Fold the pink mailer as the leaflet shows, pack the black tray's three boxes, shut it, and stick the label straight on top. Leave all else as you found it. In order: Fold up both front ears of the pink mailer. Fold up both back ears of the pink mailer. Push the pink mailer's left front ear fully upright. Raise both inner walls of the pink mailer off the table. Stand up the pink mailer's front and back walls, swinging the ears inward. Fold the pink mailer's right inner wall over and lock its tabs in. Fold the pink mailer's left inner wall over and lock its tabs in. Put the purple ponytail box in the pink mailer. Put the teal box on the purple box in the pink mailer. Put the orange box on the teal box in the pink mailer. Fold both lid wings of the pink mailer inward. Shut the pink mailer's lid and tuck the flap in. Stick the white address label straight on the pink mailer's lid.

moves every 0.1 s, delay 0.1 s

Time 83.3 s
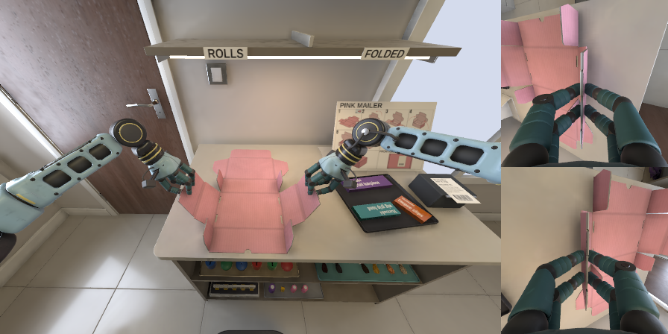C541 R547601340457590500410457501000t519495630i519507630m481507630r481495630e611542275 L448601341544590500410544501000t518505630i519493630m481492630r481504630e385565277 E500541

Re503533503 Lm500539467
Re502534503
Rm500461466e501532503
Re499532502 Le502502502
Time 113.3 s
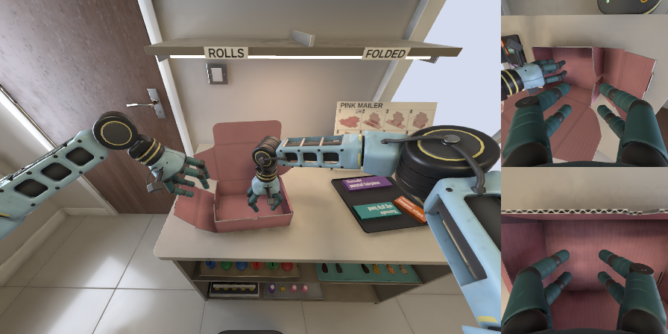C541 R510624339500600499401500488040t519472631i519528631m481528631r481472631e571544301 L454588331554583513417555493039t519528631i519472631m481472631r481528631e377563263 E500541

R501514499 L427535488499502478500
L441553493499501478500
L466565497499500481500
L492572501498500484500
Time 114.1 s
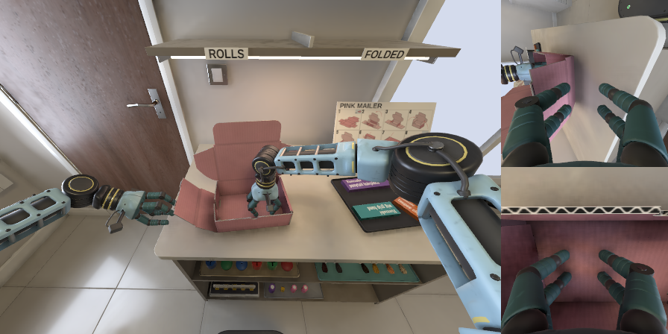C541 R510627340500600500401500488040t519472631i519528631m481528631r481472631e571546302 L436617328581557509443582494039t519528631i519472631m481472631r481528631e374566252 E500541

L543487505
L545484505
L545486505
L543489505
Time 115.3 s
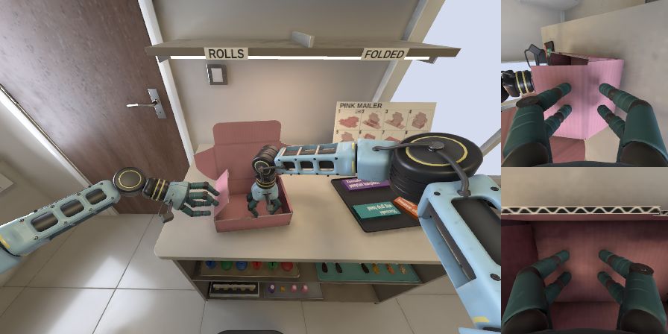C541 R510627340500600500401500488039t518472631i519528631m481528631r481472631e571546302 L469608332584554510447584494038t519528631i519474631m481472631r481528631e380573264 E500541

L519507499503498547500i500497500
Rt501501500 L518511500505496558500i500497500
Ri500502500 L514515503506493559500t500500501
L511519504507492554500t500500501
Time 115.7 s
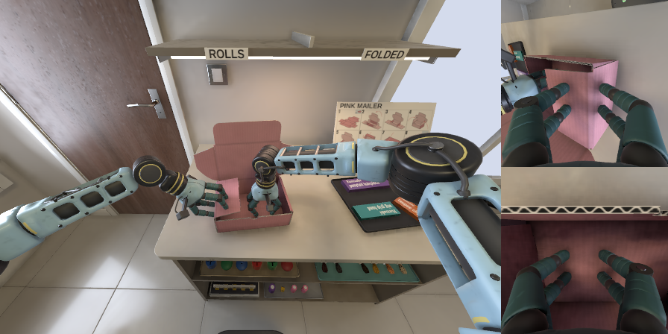C541 R510627340500600500401500488039t519472631i519527631m481527631r481472631e571546302 L474612331550586511414550495041t519528631i519471631m481472631r481529631e389568280 E500541

Rm500502500 L507522504507492542500m500502499
L504523503505495526500t500495499i500507499m500507499r500494499
Rr500499500 L501520502503497514500t500493498i500510498m500509498r500491498
L500516501t500493498i500510498m500509498r500490498
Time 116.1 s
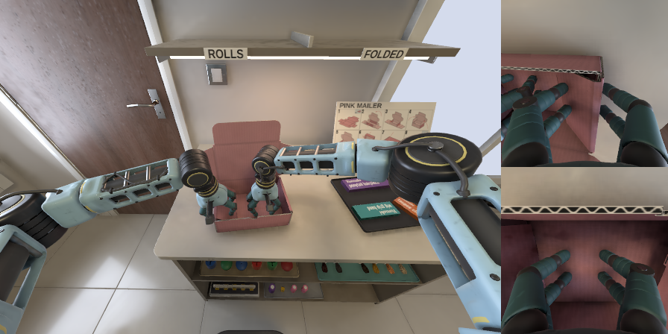C541 R510627340500600500401500488039t519473631i519528631m481528631r481473631e570546302 L474618332508598519401510490040t518528631i519472630m481475630r481528630e401567291 E500541

Rt500499500 L501512500t500495499i500504500m500504499r500493499
Lt500497500i500499501m500500501r500496500
Ri500502501 Lt500499500i500496501m500497501r500499500
Rm500502501 Lt500499500i500496501m500496501
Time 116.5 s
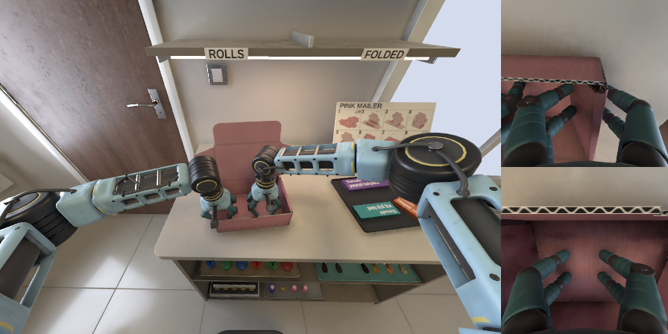C541 R510627340500600500401500488039t519472631i519528631m481528631r481472631e571546302 L474621332505598520401507489035t518527630i519476630m481480630r481526630e402568292 E500541

Rr500499501 Lt500499500r500500501
L501503500m500497501
Lt500499500i500499500
Lr500499500
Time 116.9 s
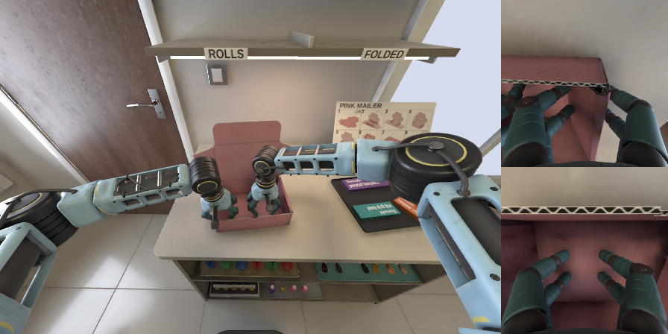C541 R510627340500600500401500488039t519472631i519528631m481528631r481472631e571546302 L475621332505598520401507489040t518528631i519472631m481476631r481528631e402568292 E500541

Rt499500501m500502501 L500503500t500496500i500503500m500502500r500495499
L499507500t500486496i500519495m500517494r500480494
R501501499 L497511500t500483495i500523493m500522492r500475492
R500480500500500501500 L496512499501500499500t500482495i500523493m500521492r500475492
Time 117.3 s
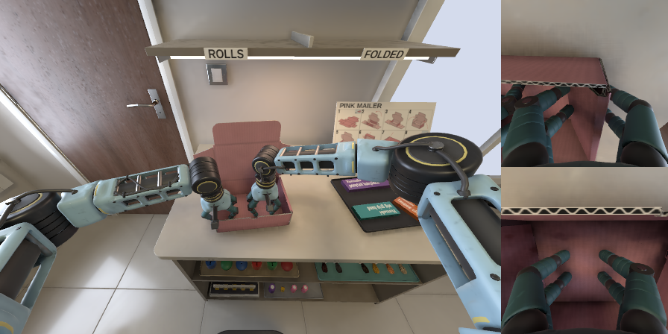C541 R510627340500600500401500488040t518472631i519528631m481528631r481472631e571546302 L474622333504598520401507489029t518524630i519479630m481482629r481524630e402569292 E500541

R497456503500500505500 L497511499501500498500t500485496m500515494r500477492
R488442513500499518500i500500499m500501500 L496510499501501497500i500518493m500517493r500478492
R476444523499499531500t501500499i500499499m500499499r500501499 L495510499500501495500t500487496i500520492m500519492r500478491
R460459529499499539500 L494510499500501495500t500487496i500521491m500520491r500477491
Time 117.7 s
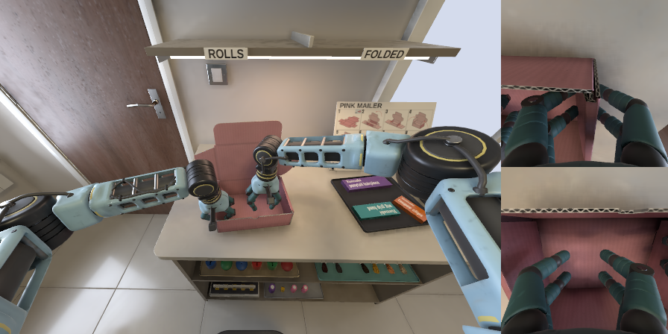C541 R507615342490599500401490488041t518472632i519529631m481529632r481471632e575542300 L473623333507597522401509490019t518518628i519483629m481485628r481518629e399569290 E500541

R447473528499499539500i500499500 L493509499500501494500t500486496i500523490m500522490r500477490e488501490
R434486518499499529500 L493509499500501494500t500486495i500524489m500523489r500476489
R429495507500500518500 L493508498500501494500t500486495i500525488m500524488r500476489
R445500499 L494508498500501495500t500487495i500525487m500525487r500477488
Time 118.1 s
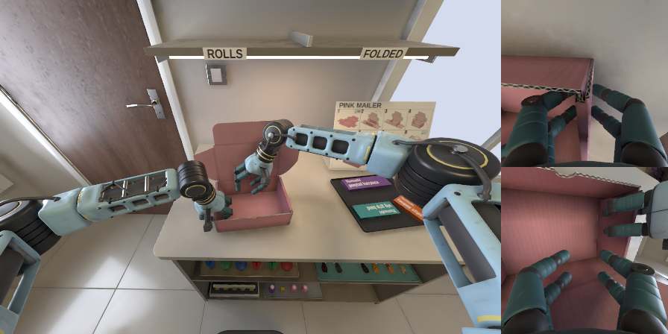C541 R489605350454589498412454487040t519472631i519528631m481528631r481472631e570550302 L471623332514596522402516491014t518514627i519484628m481485628r481514628e394568286 E500541

R467501498
L498506499500501498500t500490496i500519490m500521488r500480489
Li500520489m500523487
R500500499 Lt500490496i500521489r500480489
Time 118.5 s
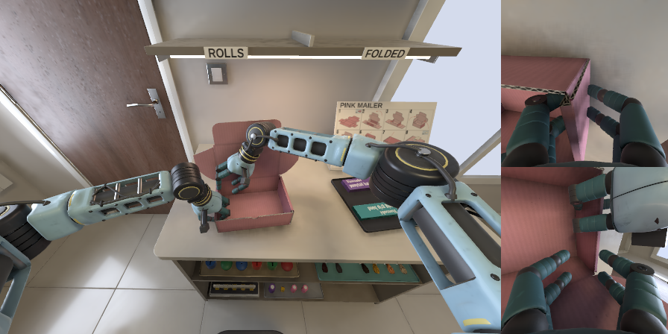C541 R478606349450586499414450487040t519472631i519528631m481528631r481472631e566550303 L471624332518596523402520492004t518510626i519490626m481489627r481509626e393569284 E500541

L499505499499500500500t500490495i500522487m500524486r500479488
Lt500489495i500523487m500525485r500478487
Li500524486m500526484r500477487
Lt500488494i500525485m500527483r500476486
Lt500487494i500526484m500528482r500475485
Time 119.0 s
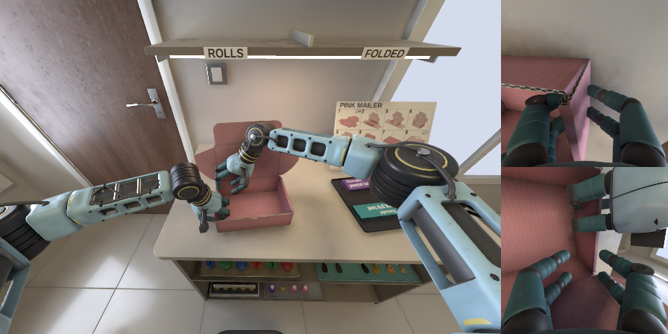C541 R478606349450586499414450487040t519472631i519528631m481528631r481472631e566550303 L471624332518596522402520492003t518509626i519490627m481490627r481509626e393569284 E500541

R501500500 Lt500486493i500527483m500529481r500474484
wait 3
R498502499 L499505499499500502500
R495505498 L499506499499500504500
R494508498 L499507499499500506500
R496510499 L499507499499500506500
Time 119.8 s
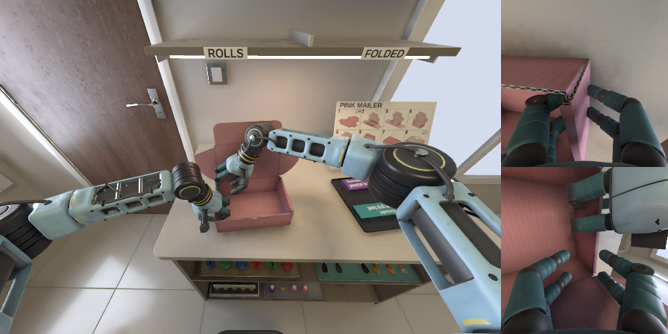C541 R477607349450586499414450487040t519472631i519528631m481528631r481472631e565551303 L471624332515596522402517492003t518509625i519490627m481490627r481509626e394569286 E500541

R498512499 L499507499499500505500
R500513500
R501513500
R502512500
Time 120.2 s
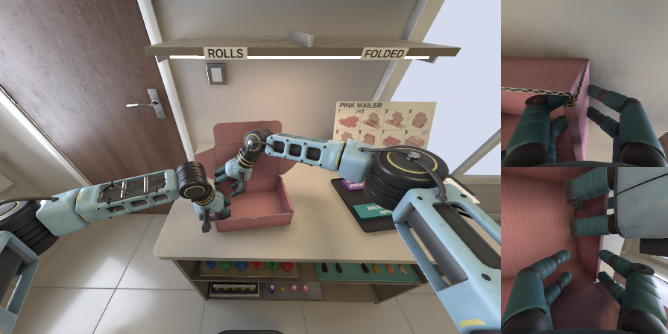C541 R477611349450586499414450487040t519472631i519528631m481528631r481472631e564553303 L471624332511597522401513492003t518509626i519490627m481490627r481509626e396568287 E500541

R501509500
hold
hold
Ri500496500
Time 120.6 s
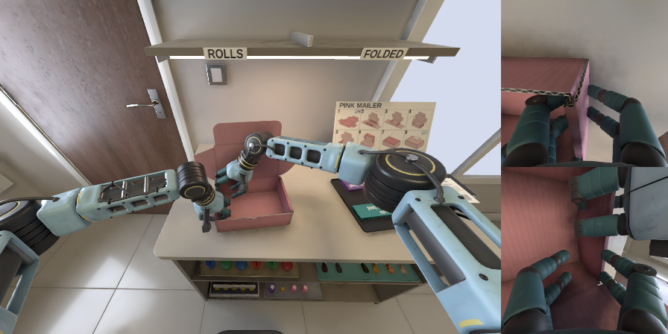C541 R477612350449586499415449487043t519472631i519531631m481529631r481472631e564554303 L471624332511597522401513492003t518509625i519490627m481490627r481509626e396568287 E500541

Rm500498500
Ri500495500
hold
Ri500494500m500497500
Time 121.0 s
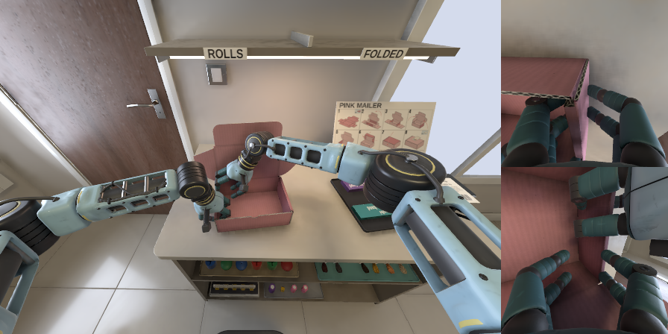C541 R477612350448586499415449487042t519472631i519531631m481529631r481472631e565554303 L471624332511597522401513492003t518509625i519490627m481490627r481509626e396568287 E500541

Ri500493501
Lt500493497i500515493m500516492r500486493
R500507500i500493501m500497500 L499506499t500501500i500501500m500501500r500501500
R500509501i500492500 Lt500502500i500498500m500498500r500502500
R500510501m500497500 L499505499t500504500i500496500m500496500r500504500
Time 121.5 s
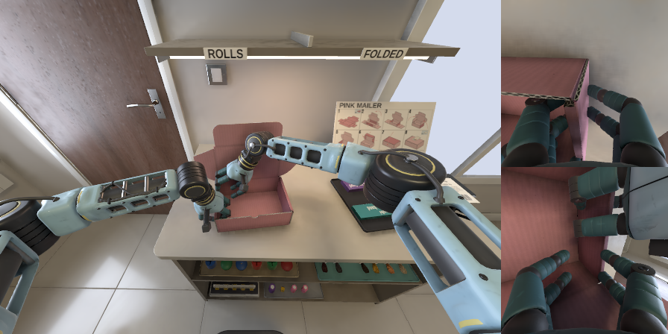C541 R477612350448586498415448487042t519472631i519531631m481529631r481472631e565554303 L471624332511597522401513492006t518510626i519489627m481489627r481510626e396569288 E500541

R499511500i500491500 Lt500510502i500490501m500490501r500510502
R499513500 Lt500514504i500486503m500486503r500514504
R499514500i500489499m500496500 Lt500512504r500512504
R499515500i500488499m500495500 Lt500507503r500508503
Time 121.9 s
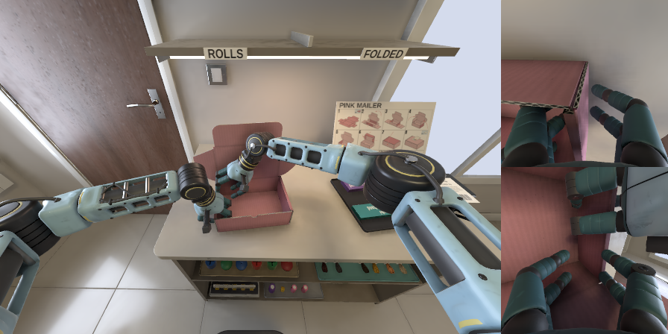C541 R477613350447585498416448487044t519472631i519532632m481531631r481472631e565555303 L471625332511597521401513492028t518522629i519478629m481478629r481521629e396569288 E500541

R500515499i500486499m500493500 Lt500504502m500496502r500505502
R499515499i500485498 Li500498501m500498501r500503501
R499515499i500483498m500491499
R499515499i500481498m500489499
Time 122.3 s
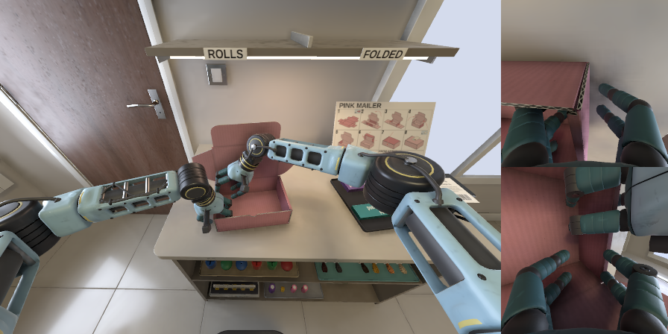C541 R477613350446584499416446488046t519472631i519535632m481533632r481472631e565556304 L470625332511597521401513492039t518528631i519473630m481473631r481527631e396569288 E500541

Ri500480497 Lr500501500
Ri500479497m500487498
R498511499i500477496 Lm500499500
R496503498m500486498
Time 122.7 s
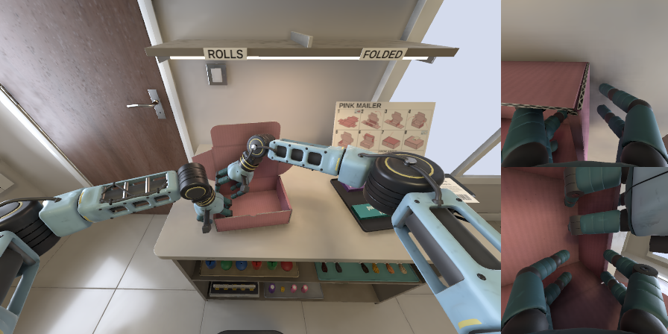C541 R477613350446584499417446488045t519472631i519534631m481532631r481472631e565556304 L470625332511597521401513492040t518528631i519472631m481473631r481528631e396569288 E500541

R494495498i500476496
R493486498m500487499
R507477499501498496500i500481496
R531467500502496496500i500486497m500498500
